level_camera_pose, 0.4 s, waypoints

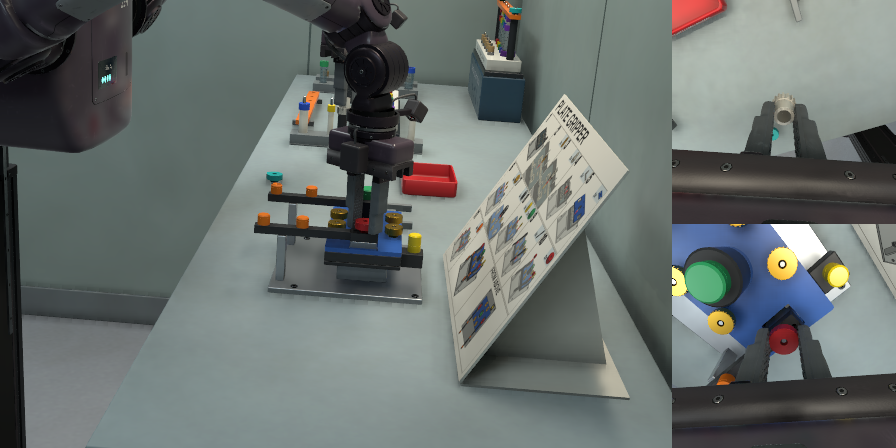R 66 425 1295, 0 100 0, 77 0 -64, 26. L 36 342 1729, 0 100 0, -48 0 -88, 17. Base. Camera 525, 2 32 95, 100 -6 0
R517606574500600500577500436026 L509586682500600500452500412017 B500500500

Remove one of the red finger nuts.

R517606574500600500598500520000 L509586682500600500452500412000
